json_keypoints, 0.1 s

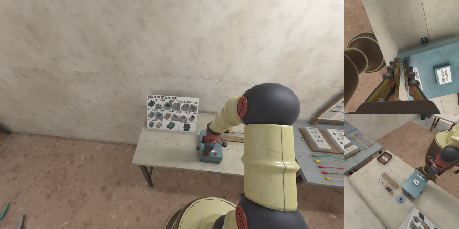R 454 -62 123, -1 1 -100, 91 -41 -1, 8. Base. Camera 55 186 972, 66 -4 -75, -6 -100 0
{"arm": {"points": [455.6, -63.3, 242.6, 441.8, -56.7, 122.8, 466.9, -68.1, 122.5]}, "base": [0.0, 0.0, 0.000]}

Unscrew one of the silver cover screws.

{"arm": {"points": [457.9, -63.5, 242.2, 447.3, -63.1, 122.2, 467.3, -63.0, 122.1]}}
